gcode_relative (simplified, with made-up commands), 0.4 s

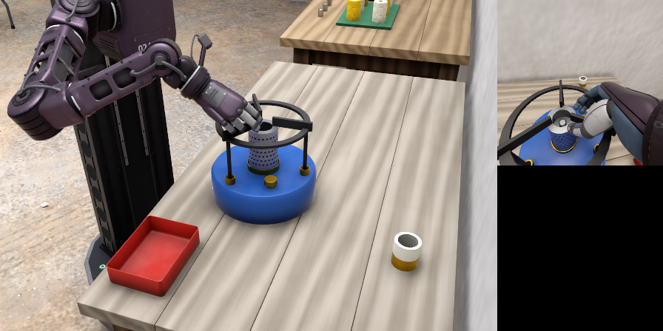R 548 -99 990, 6 60 -80, 100 -10 0, 24, tips 13 20 105, 20 57 106, 5 58 105, -9 34 56, -18 33 50. Base. Camera 1173 -723 1474, -59 59 -55, 72 70 -3

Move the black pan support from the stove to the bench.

G91 G1 X-0.3 Y-1.0 Z-2.6 A0.0 B0.0 C0.0 S10.6
M100 (thumb) 0.0 6.0 -0.2
M100 (index) 0.1 -8.1 -0.2
M100 (middle) 0.0 -5.6 -0.3
